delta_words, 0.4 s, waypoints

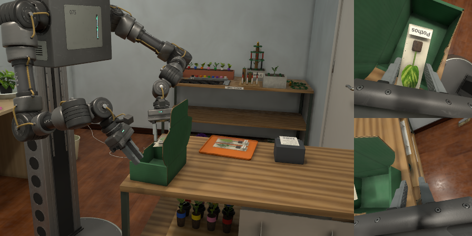R -127 455 1082, 60 80 -1, -22 16 -96, 26. L -50 474 1346, 7 89 -45, -98 15 13, 51. Base. Camera 1350, 0 28 96, 100 -2 0

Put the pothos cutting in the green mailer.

R right 0 L left 20 down 7 near 61 cw 11 tipright 1 close 2 B500500500
